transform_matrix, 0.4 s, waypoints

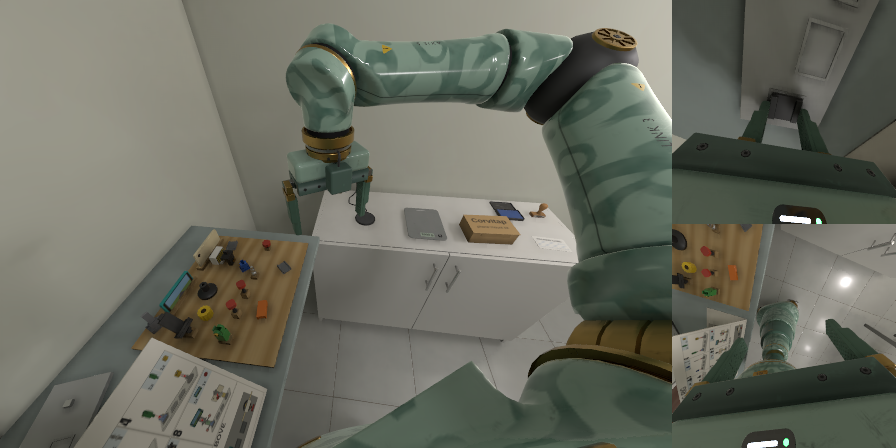R 383 -150 1272, 0 0 -100, 0 -100 0, 110. L 222 522 890, 0 0 -100, -18 -98 0, 39. Base. Camera 103 -34 1526, 68 -31 -67, -41 -91 0
right matrix: 1.000 0.001 -0.002 0.383 0.001 -1.000 0.001 -0.150 -0.002 -0.001 -1.000 1.272; gripper: 0.110
left matrix: 0.984 -0.181 -0.002 0.222 -0.181 -0.984 0.001 0.522 -0.002 -0.001 -1.000 0.890; gripper: 0.039
base: 0.000 0.000 0.000

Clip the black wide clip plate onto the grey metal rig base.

left matrix: 0.984 -0.181 -0.002 0.222 -0.181 -0.984 0.000 0.521 -0.002 0.000 -1.000 0.885; gripper: 0.030
